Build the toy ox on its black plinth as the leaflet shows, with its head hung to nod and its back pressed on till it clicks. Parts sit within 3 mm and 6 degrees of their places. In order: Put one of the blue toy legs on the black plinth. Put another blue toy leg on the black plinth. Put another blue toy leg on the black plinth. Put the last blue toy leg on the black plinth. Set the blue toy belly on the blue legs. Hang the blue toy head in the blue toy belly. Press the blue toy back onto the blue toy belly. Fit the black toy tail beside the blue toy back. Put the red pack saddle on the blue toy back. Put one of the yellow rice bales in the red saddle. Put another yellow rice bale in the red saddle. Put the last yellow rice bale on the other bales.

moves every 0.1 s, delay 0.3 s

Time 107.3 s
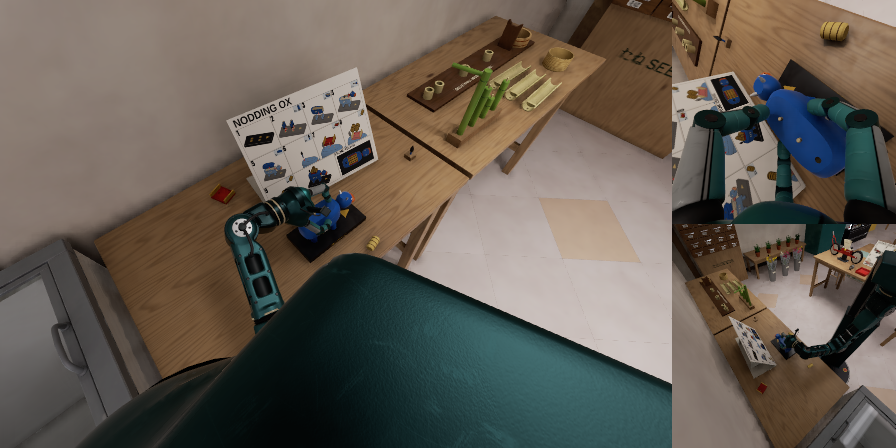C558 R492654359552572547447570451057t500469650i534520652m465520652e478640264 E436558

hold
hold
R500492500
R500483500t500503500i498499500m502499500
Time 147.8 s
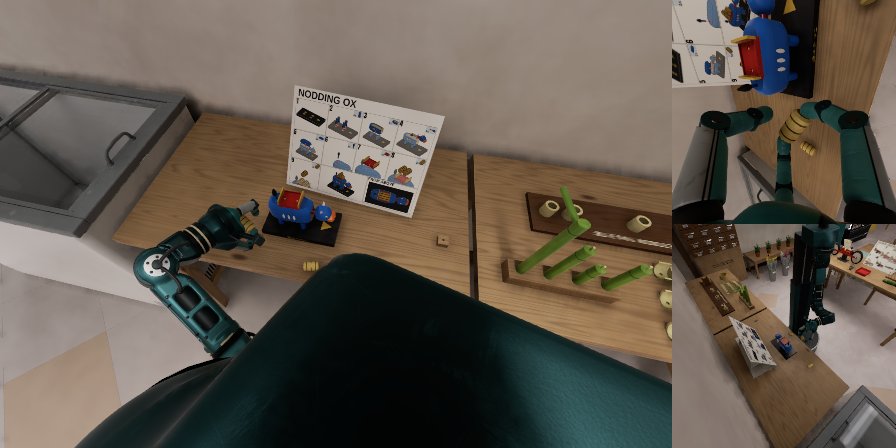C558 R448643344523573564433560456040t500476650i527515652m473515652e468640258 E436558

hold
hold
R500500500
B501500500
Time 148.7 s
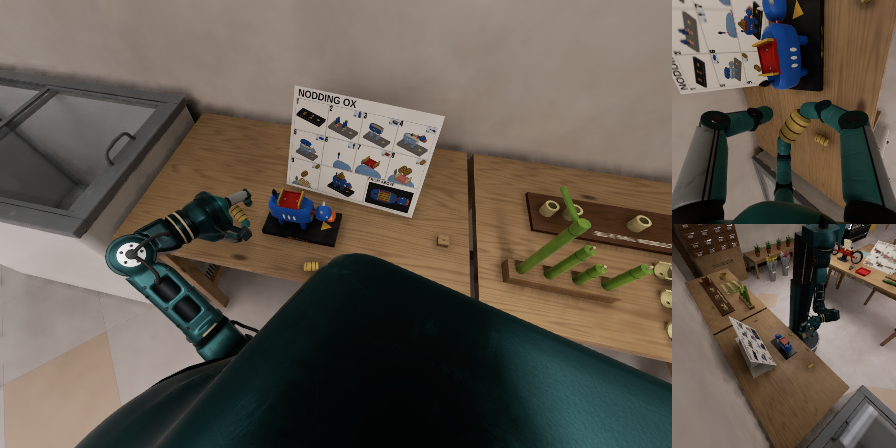C558 R446634344526572565430560462040t500476650i527515652m473515652e461636262 E436558

B555505574
R498500499 B560506580
B564507582
B565507581
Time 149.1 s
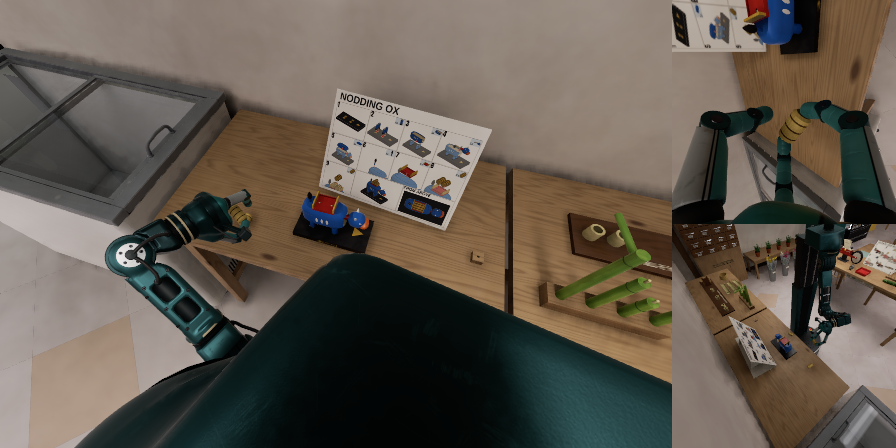C558 R446635344526572565430560462040t500476650i527515652m473515652e458636262 E436558

B564507579
B561506573
B556506565
B549505555
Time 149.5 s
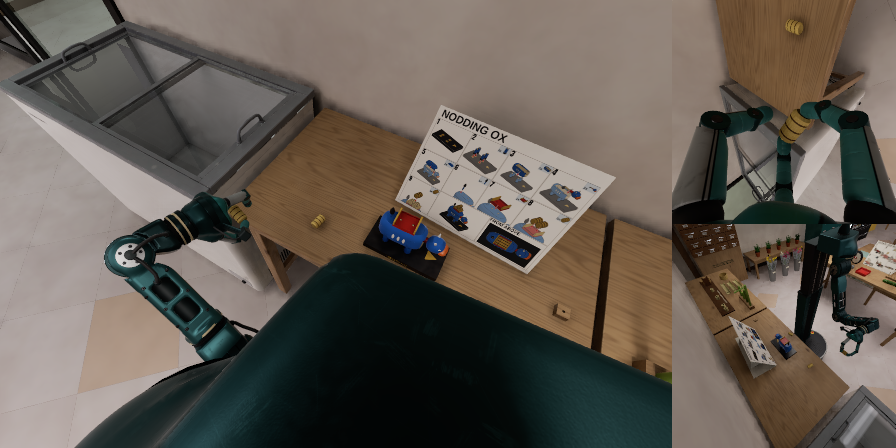C558 R446635343526572564430560462040t500476650i527515652m473515652e462636262 E436558

B540504543
B529503530
R503499500 B518503517
R505498500
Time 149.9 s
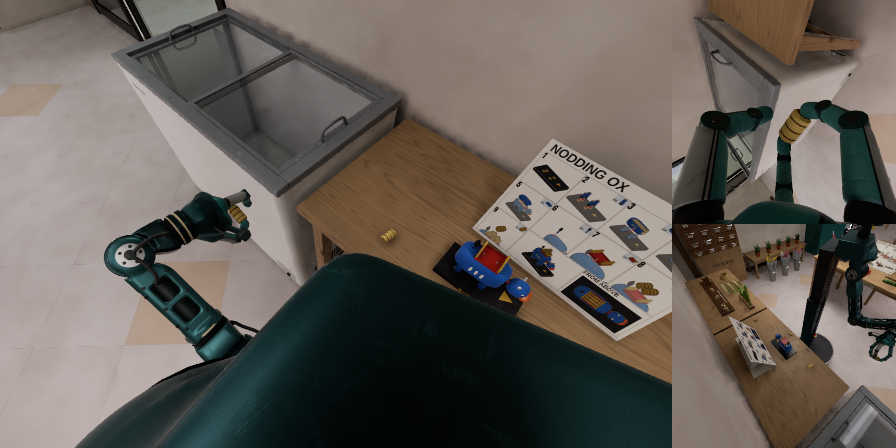C558 R446635343527572564430560462040t500476650i527515652m473515652e463636261 E436558

B501502496
B500502490
B501502484
B502502476
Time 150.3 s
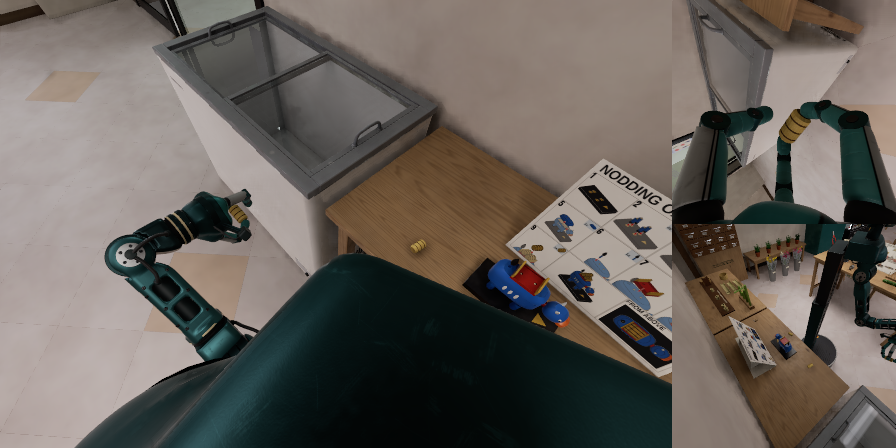C558 R447635344527572564430561462040t500476650i527515652m473515652e463636262 E436558

B502502469
B503502461
R502500500 B504502454
B504502448
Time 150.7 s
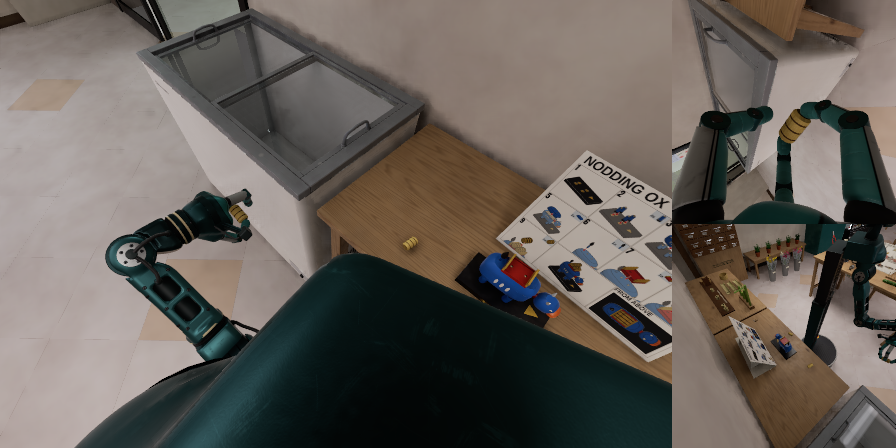C558 R447635344526572565430560462040t500476650i527515652m473515652e462636262 E436558

B504502441
R500500501 B505502436
B506502432
B507502426
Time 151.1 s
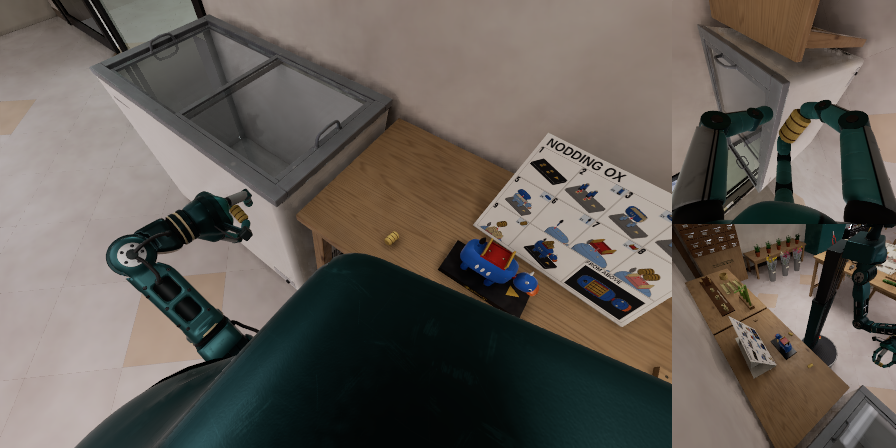C558 R447635344526572565430560462040t500476650i527515652m473515652e462637262 E436558

B507502422
R500500500500501500500 B507502418
B507502415
B508502412
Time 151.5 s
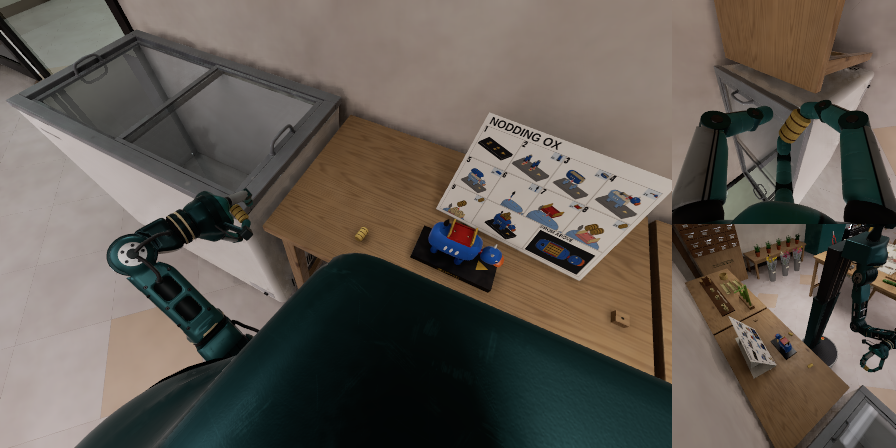C558 R447635344526572565430560462040t500476650i527515652m473515652e463636263 E436558

B508502411
B508502409
B507502409
R501500500 B507502409
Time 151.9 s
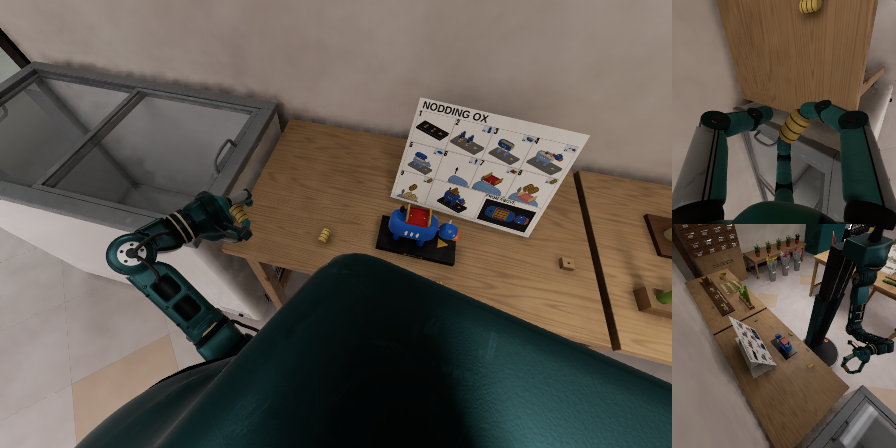C558 R447635344527572564430560462040t500476650i527515652m473515652e462636262 E436558

B507502411
B508502413
B507502415
B507502417
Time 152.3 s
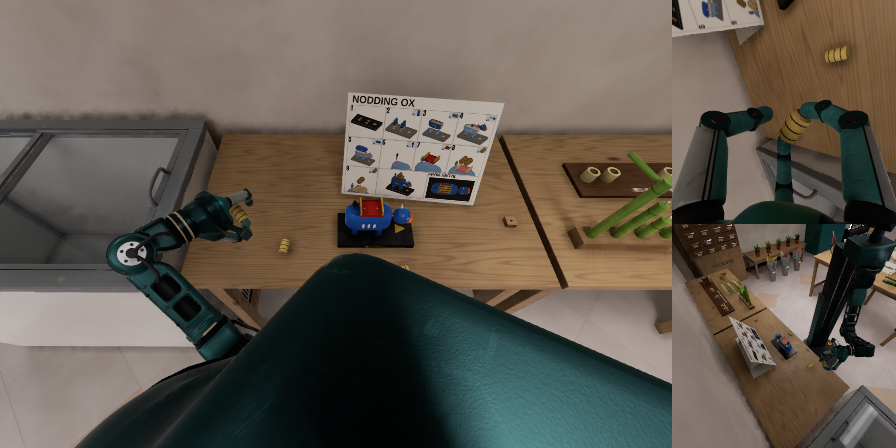C558 R447635344527572564430560462040t500476650i527515652m473515652e462636262 E436558

B506502421
B506502426
B506502431
B505502436
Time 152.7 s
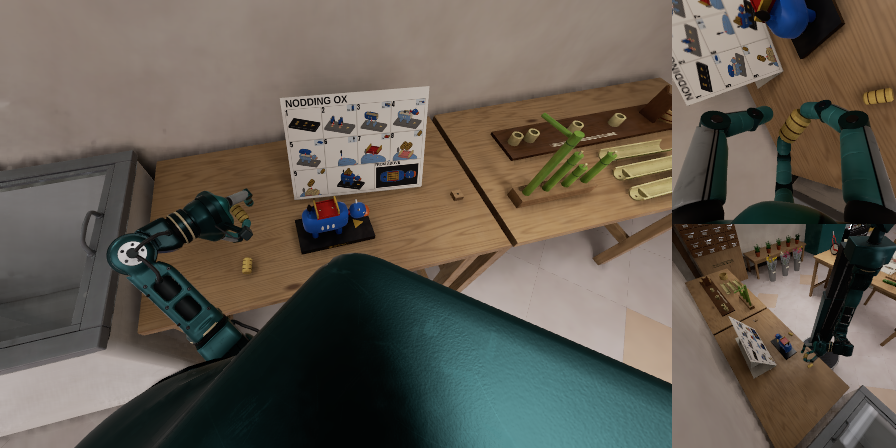C558 R447635344527572564430560462040t500476650i527515652m473515652e462636262 E436558

R499500499 B505502441
B505503448
B505503455
R499499500 B504503462
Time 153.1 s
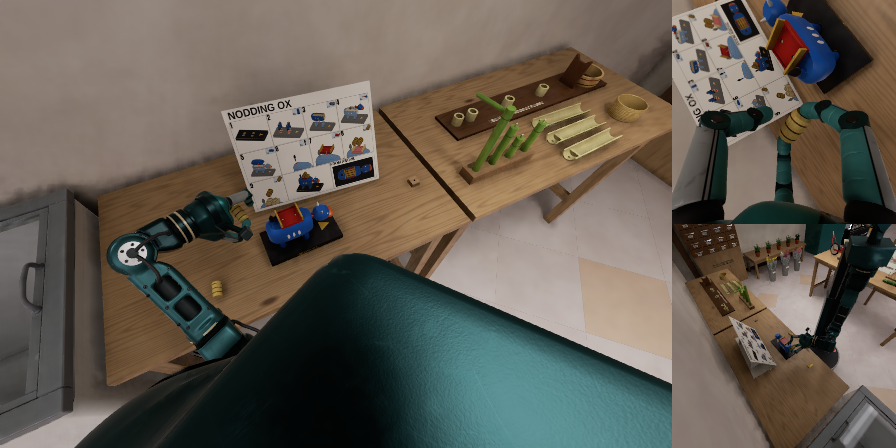C558 R447635344527572564430560462040t500476650i527515652m473515652e462636262 E436558

B504503470
B503503478
R500500499500499500500 B503503485
R499500499 B503503493
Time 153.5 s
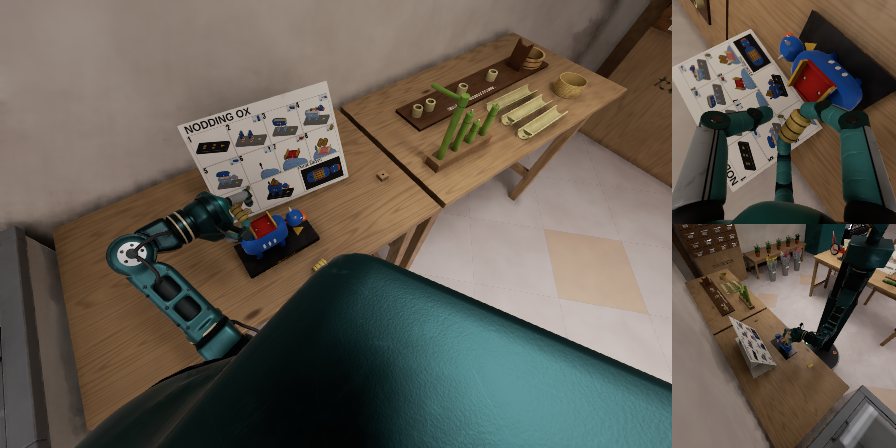C558 R447635344527572564430560462040t500476650i527515652m473515652e462636262 E436558

hold
hold
hold
hold
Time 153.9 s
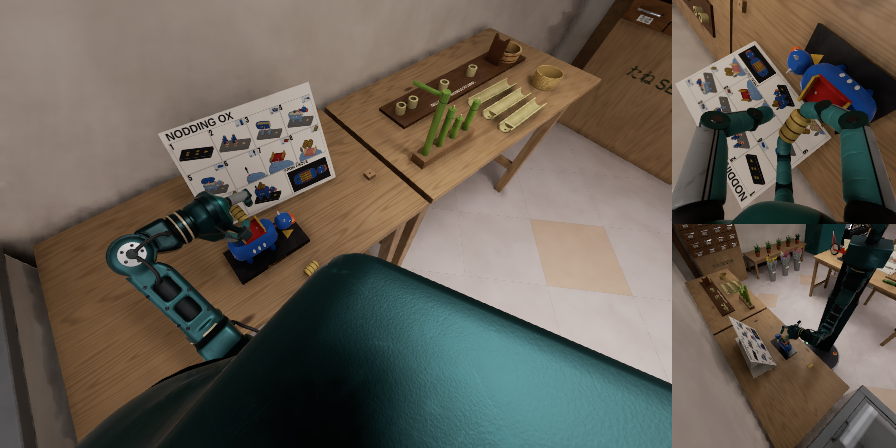C558 R447635344526572564430560462040t500476650i527515652m473515652e462636262 E436558

B500500500
R502497500498501499500
R504495499496502497500
R506496498494503494500
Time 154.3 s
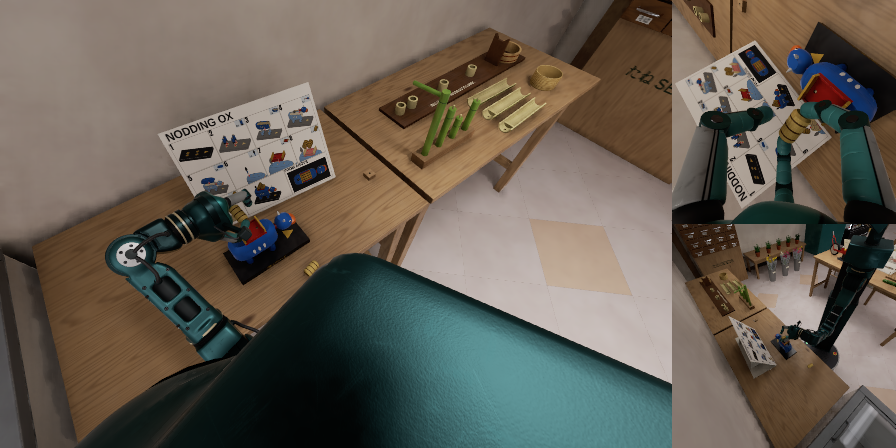C558 R446635344526572564430560462040t500476650i527515652m473515652e462636262 E436558

R505501497492504492500
R501506496491506489500
R497510495491506487500
R494511494492505487500
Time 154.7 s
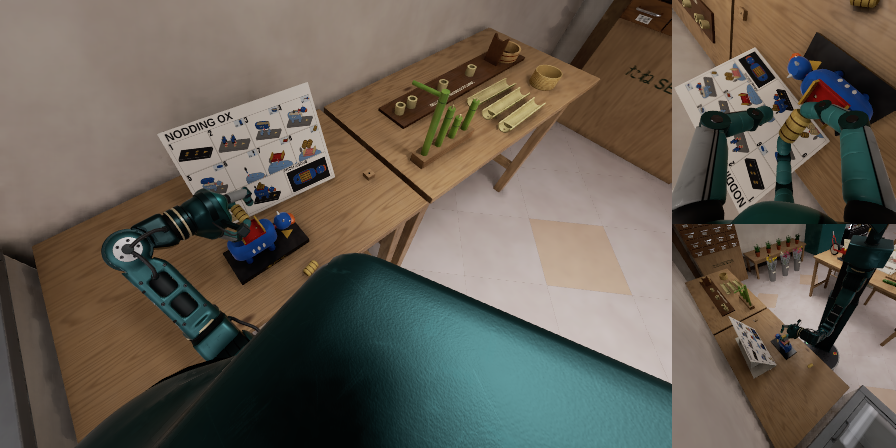C558 R448633343531574560432561460040t500476650i527515652m473515652e460635264 E436558

R493511495494505488500
R495513497496504492500
R498514499498502495500
R499509499
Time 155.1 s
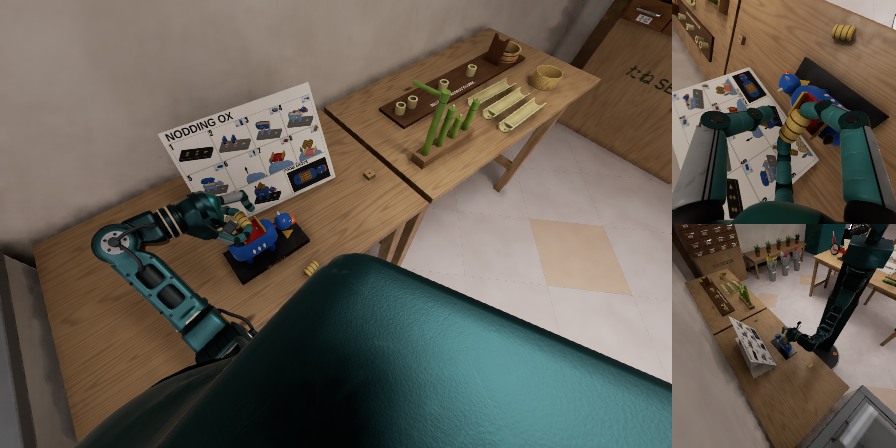C558 R448637341549573547440567457040t500476650i527515652m473515652e456632267 E436558

hold
hold
hold
R500503501
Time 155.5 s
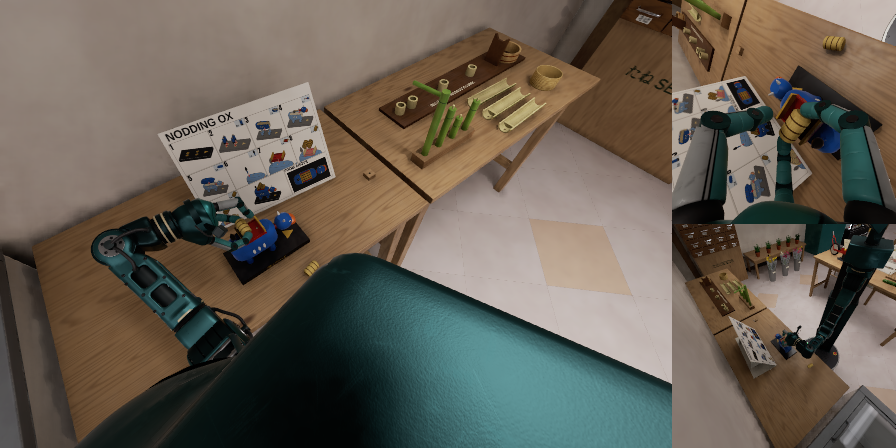C558 R447642340557570542444571457040t500476650i527515652m473515652e453631267 E436558

R500506501
R500507500
R500507500
R500507500
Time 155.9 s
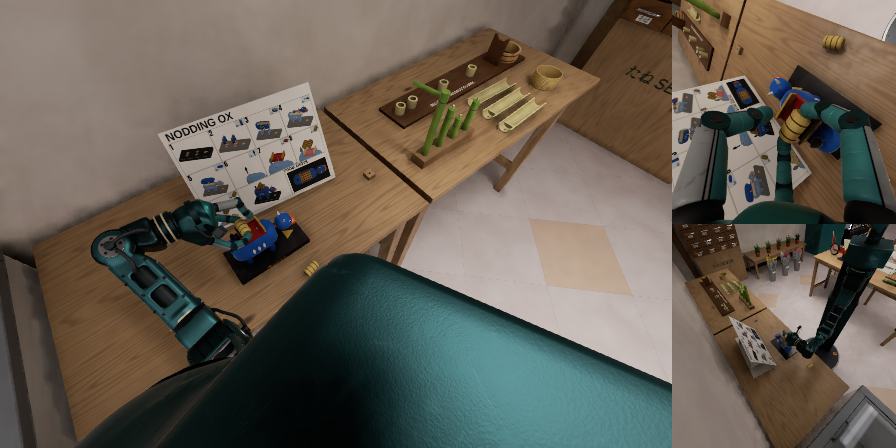C558 R447642340557570543444571457040t500476650i527515652m473515652e453631267 E436558

R500507500
hold
hold
hold
